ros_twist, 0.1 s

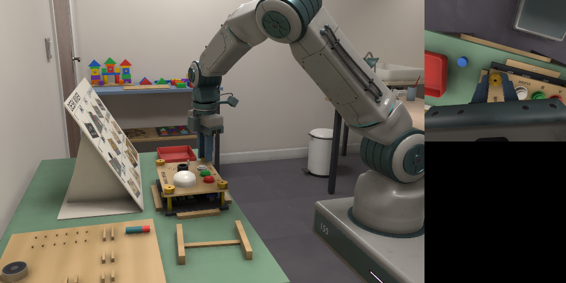R 395 -333 75, 0 0 -100, -32 95 0, 23. Base. Camera 640 666 423, -25 -93 -29, -97 26 0

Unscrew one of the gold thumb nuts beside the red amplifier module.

twist: {linear: {x: -0.002, y: -0.007, z: -0.001}, angular: {x: -0.01, y: 0.01, z: 2.27}}
gripper: {position: 0.000}
cmd_vel: {linear: {x: 0.000, y: 0.000}, angular: {z: 0.00}}
